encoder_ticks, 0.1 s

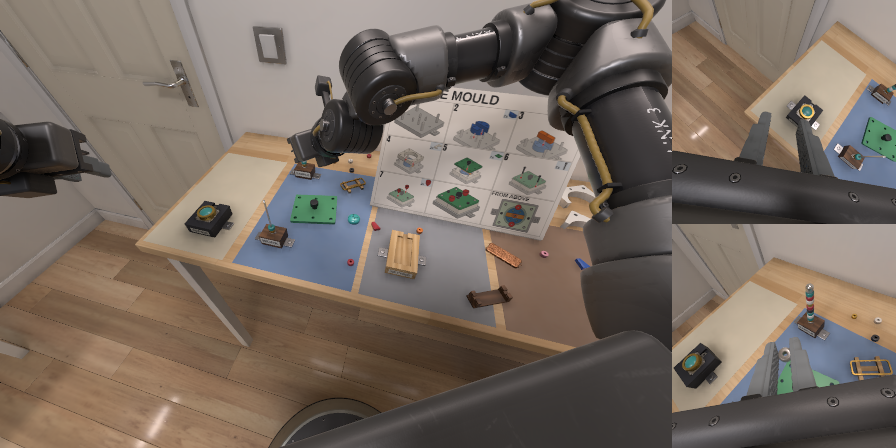R joints 113 23 -104 115 -60 -35 -20, 627 -80 179, 77 25 -59, 31 -95 0, 14. L joints 143 39 -117 134 -69 -8 1, 522 260 257, 69 0 -73, 0 -100 1, 30. Torso joints 656. Base. Head -15 48. Camera 126 -20 490, 64 -17 -75, -25 -97 0
3332,2311,864,3356,1364,1652,1825,14,3680,2496,719,3569,1258,1957,2061,30,656,0,0,2048,1880,2598

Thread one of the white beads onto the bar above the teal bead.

3332,2312,864,3356,1364,1652,1825,0,3680,2496,719,3569,1258,1957,2062,30,656,0,0,2048,1870,2598
